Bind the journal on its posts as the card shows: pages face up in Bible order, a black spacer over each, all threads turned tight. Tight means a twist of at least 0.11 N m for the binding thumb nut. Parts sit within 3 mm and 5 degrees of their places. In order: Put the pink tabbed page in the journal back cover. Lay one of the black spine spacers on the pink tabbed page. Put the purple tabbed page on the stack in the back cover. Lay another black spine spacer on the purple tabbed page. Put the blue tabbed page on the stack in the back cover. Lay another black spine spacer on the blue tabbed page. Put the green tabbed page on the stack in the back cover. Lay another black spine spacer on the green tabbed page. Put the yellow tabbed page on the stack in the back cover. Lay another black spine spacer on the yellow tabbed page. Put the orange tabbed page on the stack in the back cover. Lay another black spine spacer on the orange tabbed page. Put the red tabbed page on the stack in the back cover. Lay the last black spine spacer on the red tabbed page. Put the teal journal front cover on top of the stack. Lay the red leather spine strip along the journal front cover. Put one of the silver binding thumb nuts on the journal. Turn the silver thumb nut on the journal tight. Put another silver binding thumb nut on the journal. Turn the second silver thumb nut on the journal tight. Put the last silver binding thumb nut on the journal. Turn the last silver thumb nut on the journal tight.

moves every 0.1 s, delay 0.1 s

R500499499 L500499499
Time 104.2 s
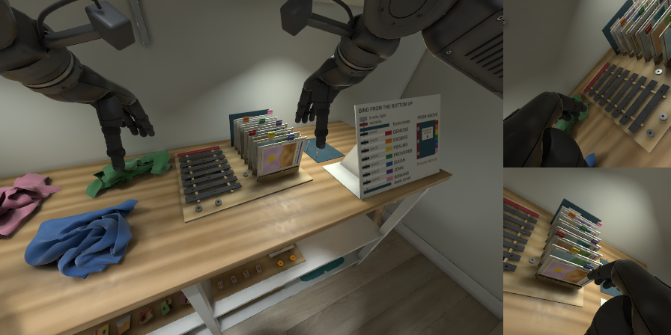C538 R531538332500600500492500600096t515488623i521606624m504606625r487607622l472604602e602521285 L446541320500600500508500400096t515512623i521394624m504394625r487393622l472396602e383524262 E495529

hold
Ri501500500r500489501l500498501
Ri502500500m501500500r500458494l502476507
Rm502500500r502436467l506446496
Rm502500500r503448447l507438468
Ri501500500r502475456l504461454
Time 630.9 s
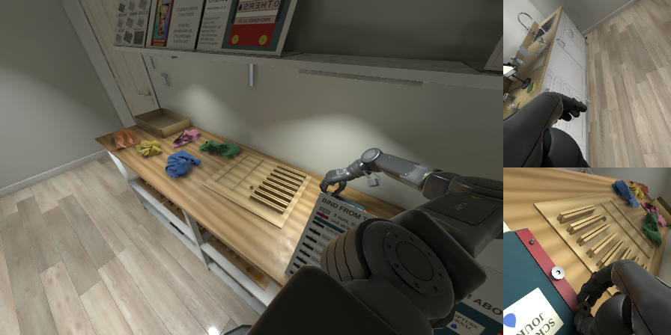C538 R587640378500600500407500538014t514533624i524560625m506562625r491540563l479539557e612566301 L381570216500600500596500471096t515512623i521394624m504394625r487393622l472396602e396554137 E457539

R498499500501526500500t501503499i500498499m500498499r499500500l500500499
Rt500499500i501500500m500500499r500500502l500500501
R498499500500493500500t500498500i500501500m500501500
R499499500500477500500t500498500i500502500m500502500
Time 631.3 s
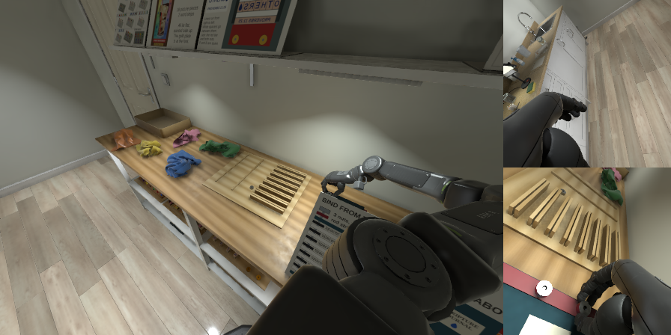C538 R587640378500600500429500570015t514532624i524561625m506563625r490540562l479539555e615562293 L381570216500600500596500471096t515512623i521394624m504394625r487393622l472396602e396554138 E457539

R499499501500469500500t500497500i499503500m500502500
R499499501500468500500i500503500m500502500
R499499501500469500500
R499499500499469500500t501500500i500499500m500499500r499500503l500500503
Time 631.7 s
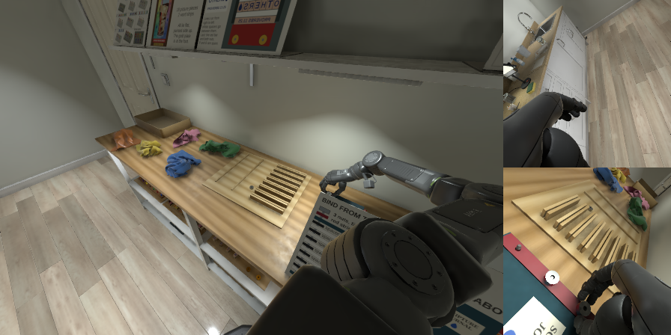C538 R587640378500600501408500540020t514530624i524564625m506566625r491540563l479539556e613566300 L381570216500600500596500471096t515512623i521394624m504394625r487393622l472396602e396554138 E457539

R499499500499468500500t501504500i500496500m500495500
R499499501500469500500
R499499501500478499500i500496500m500495500
R499499500500492499500t501500500i500501500m500499500
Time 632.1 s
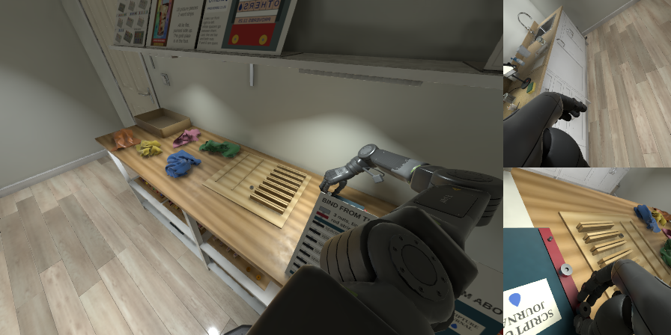C538 R587640378499600500400499498016t515531624i524561625m506563625r490540566l479539559e607566311 L381570216500600500596500471096t515512623i521394624m504394625r487393622l472396602e396554137 E457539

R499499500500510499500t500504499i499499500m500498499r500500499l500500499
R499499499500524500500t500509498i499497499m500497498r500500497l500500497
R499499499500539500500t500510497m500496498l501500497
R498499499500550500500t502510497i499496498r500500497
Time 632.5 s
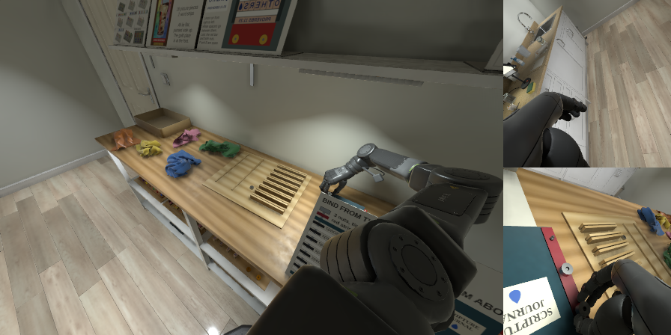C538 R587640378500600500400500505015t514532624i523561625m506562625r490540565l478539558e609566309 L381570216500600500596500471096t515512623i521394624m504394625r487393622l472396602e397554137 E457539

R498498500500550500500i499496498m499495498r500500497l501501498
R498498500501541500500l501500498
R498498500501525500500r500500497l500500498
Ri499494499m500494498r500501497l500500498
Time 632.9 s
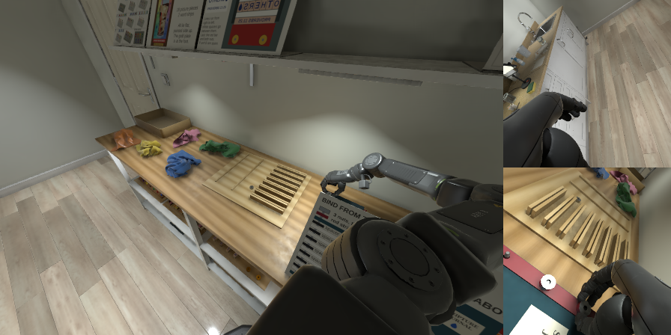C538 R587640378500600500422501563013t515533623i523561625m506562625r490540561l479540555e615563295 L381570216500600500596500471096t515512623i521394624m504394625r487393622l472396602e396554138 E457539

hold
Rt501509498r500501497l500501498
hold
Rt501508498i500496499m500495498r500501498l500501498
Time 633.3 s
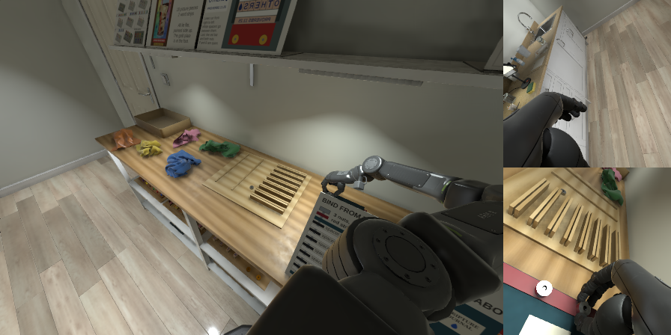C538 R587640378500600500428500570013t515533623i523560625m506562625r490541558l479540553e615562293 L381570216500600500596500471096t515512623i521394624m504394625r487393622l472396602e396554137 E457539

Rt501506498i500497499m500496498
R499499500500501500500r500501499l500501499
R499498499r500502499
R499498499
Rt501507498i499496499m500495498
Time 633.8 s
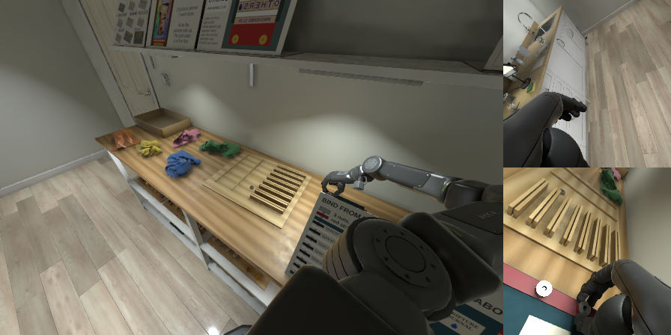C538 R587639378500600500429500570013t515533624i524560625m506562625r490542556l478542551e615562293 L381570216500600500596500471096t515512623i521394624m504394625r487393622l472396602e396554137 E457539

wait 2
Rt500504499i500497499m500497499
R499498500500499500500t500501500i500499500m500499500
R499498500500488500500t500499500i500501500m500501500
R499499500500475500500t500498500i500502500m500502500
R499499500500469500500t500498500i500502500m500502500
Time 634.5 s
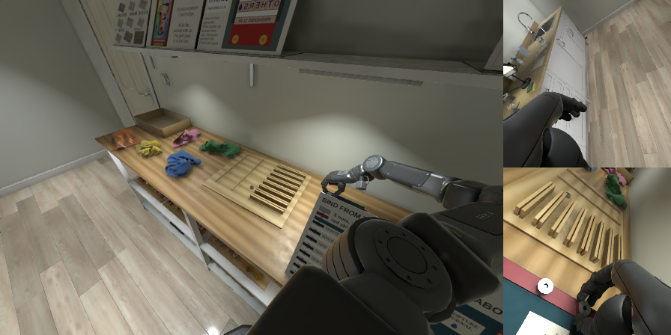C538 R587639378500600500422500562016t515532624i524561626m506564626r490543556l478542551e615563294 L381570216500600500596500471096t515512623i521394624m504394625r487393622l472396602e396554137 E457539

R500499500500468500500t500497500i500503500m500502500
R500499500500469499500m500502500
R499499501500469499500t501502501i500497500m500496500r500497510l501497509
R499499501499468500500t501504501i500495500m500494500
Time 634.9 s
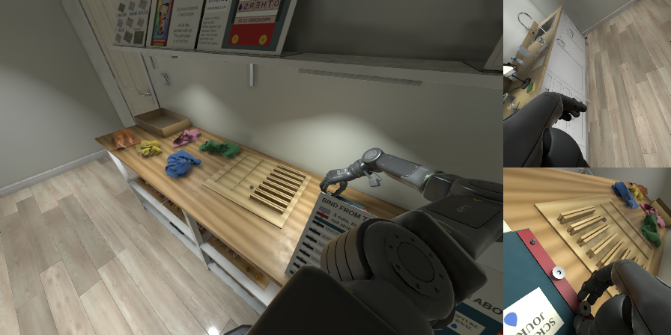C538 R587639378500600501403500523021t514529624i524564625m506566626r490543556l478542551e612567302 L381570216500600500596500471096t515512623i521394624m504394625r487393622l472396602e396554137 E457539

R499499501499470500500i500495500
R499499500500481500500t500501500i500499500m500499499
R499499500500496499500t500506498i499498499m500497498l500501499
R499499499500512499500t500511496i499496498m500496497r500500497l501500497
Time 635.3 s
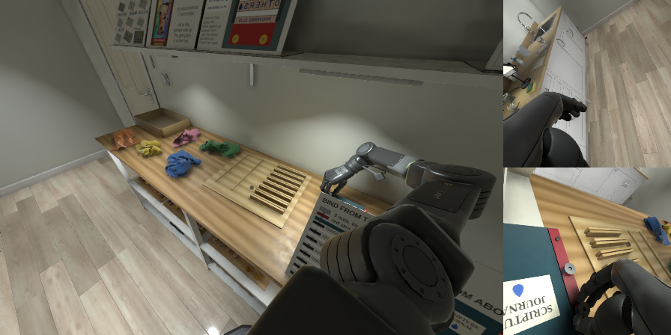C539 R587639378500600500400500491015t515532625i524560626m506562625r490540566l479539560e607566313 L381570216500600500596500471096t515512623i521394624m504394625r487393622l472396602e397554137 E457539

R499499499500526500500t500513496i499494498m500494498
R499499499500542500500t501508498i499497499m500496499r500500497l501500497
R498499499500552500500t502508497i499496499m500495498r500500497l501500497
R498498499500549500500t502509497m500494497r500500497
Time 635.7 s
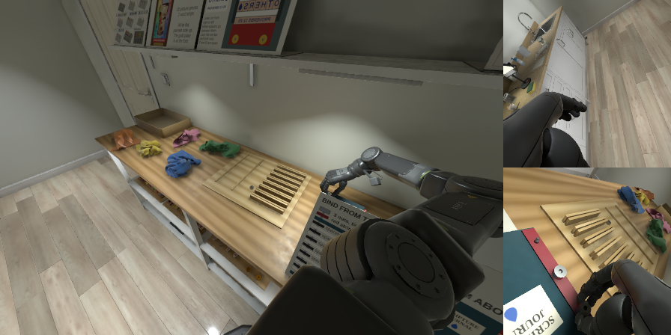C538 R587640378500600500405500531013t514534624i524560625m506563626r490540563l479539556e611567304 L381570216500600500596500471096t515512623i521394624m504394625r487393622l472396602e396554137 E457539

R498498500501539500500t502507498i499496499m500495498r500500498l500500499
R498498500501523500500t501503500i500499500m500498500r500500501l500500501
Rt500499500i500501500m500501500
R499499501500490500500t500499500i500502500m500501500
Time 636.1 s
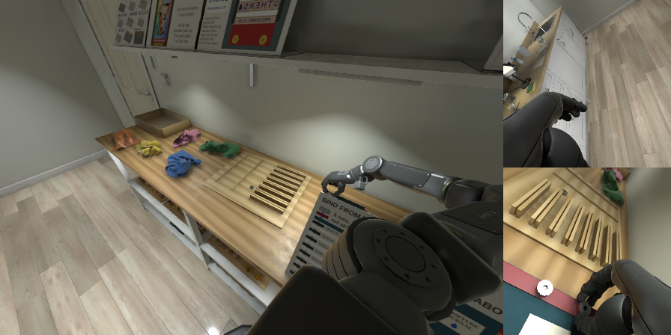C538 R587639378500600500429500570014t514533624i524560625m506563626r491540561l479539555e615562293 L381570216500600500596500471096t515512623i521394624m504394625r487393622l472396602e396554138 E457539

R499499501500475500500t500498500i500502500m500502500r500500501
R499499501500468500500t500498500i500503500m500503500
R499499500500467500500t500496500i500504500m500504500
R499499501500468500500r500500501l500500501
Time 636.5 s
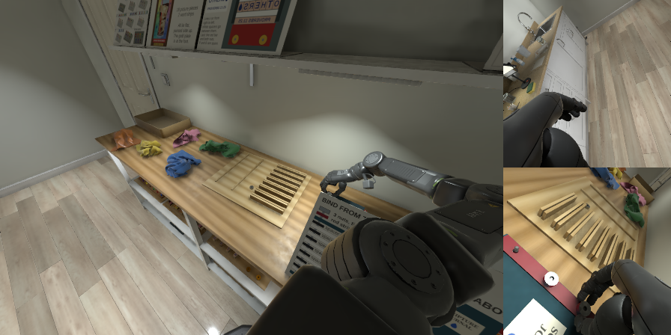C538 R587639378500600500410500543019t514531624i524563625m506566626r491540562l479539556e614566297 L381570216500600500596500471096t515512623i521394624m504394625r487393622l472396602e396554138 E457539

R499499501500469500500t501503500i500496500m500496500r499501504l500500504
R499499501499468500500t501505500
R500499500499470500500m500494500
R499499501500481499500t501499500i500497500m500494500
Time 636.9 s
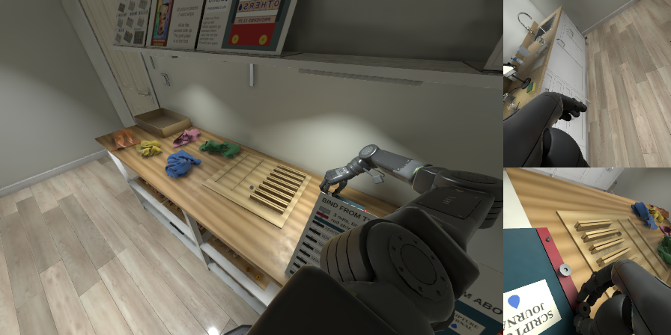C538 R587639378499600500400499500016t515531624i524561626m506564626r490540566l479539559e609566309 L381570216500600500596500471096t515512623i521394624m504394625r487393622l472396602e396554137 E457539

R499499501500496499500t500503499m500498499
R499499499500513499500t500508498i499496499m500497498r500500498l500500498
R499499499500527500500t500510497i499496498r500500497
R499499499500542500500l501500497
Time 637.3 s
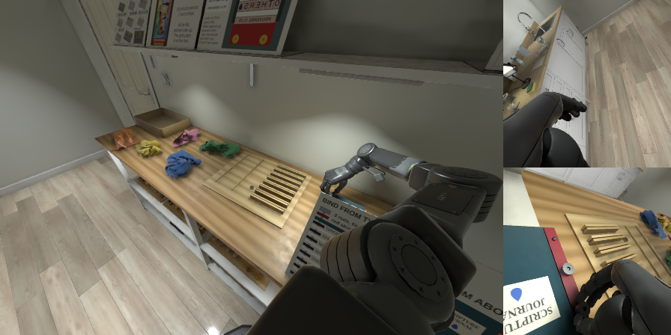C538 R588639378500600500400500501014t514532624i524559626m506562625r490541565l479539559e607566311 L381570216500600500596500471096t515512623i521394624m504394625r487393622l472396602e397554137 E457539

R498499500500551500500t502509497m500496498r500500497l501501497
R498498500501548500500t503509498i499495499m500495498r500500497
R498498500501538500500t502507498i499496499m500496498r500500498l500500499
R498498500501523500500t500502500i500498500m500499500r500500501l500499501
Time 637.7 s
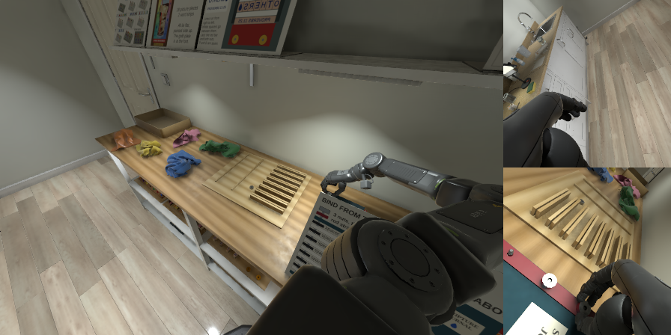C538 R587639378500600500423500564013t514534624i524560625m506563625r490540561l479540556e615563294 L381570216500600500596500471096t515512623i521394624m504394625r487393622l472396602e396554138 E457539

R498499500500509500500t499499500i500501500m500501500r500500502
R499499501500490500500t500499500m500501500
R499499501500475500500t500498500i500502500m500502500
R499499501500468500500t500497500i500503500m500503500
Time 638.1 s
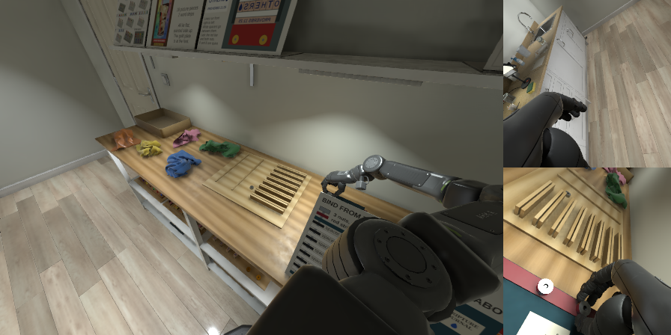C538 R587639378500600500419500558016t514532624i524561626m506564625r490540563l479539557e615564295 L381570216500600500596500471096t515512623i521394624m504394625r487393622l472396602e396554138 E457539

R499499500500467500500m500503500
R499499501500468500500i500504500l500500501
R499499500500468500500t502502501i499496500m500496500r500500503l500500503
R499499500500468500500t502505501i499494500m500495500
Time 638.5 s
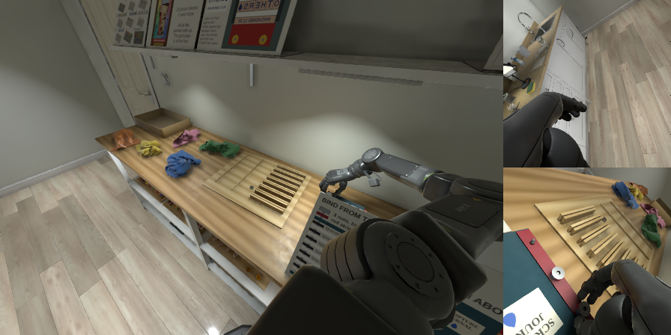C538 R587639378500600501403500523022t513529624i524565626m506567625r490540563l479539557e611567302 L381570216500600500596500471096t515512623i521394624m504394625r487393622l472396602e396554137 E457539

R499499501499470500500t501505500m500495500
R499499501499481499500t500501500m500494500
R499499501500496499500t500506498i500497499m500498499r500500499l500500499
R499499500500513500500t500511497i499495498m500497498r500500497l501501498
